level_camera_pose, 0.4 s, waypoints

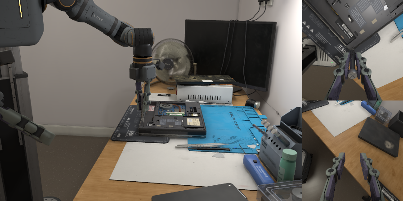R -212 224 495, 67 68 31, 60 -25 -76, 36. L -28 310 929, 0 100 0, 73 0 -68, 13. Camera 427, 0 30 95, 100 0 0
R447556374567568531560475424036 L493577482500600500573500432013

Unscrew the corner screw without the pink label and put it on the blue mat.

L493577482500600500600500498000
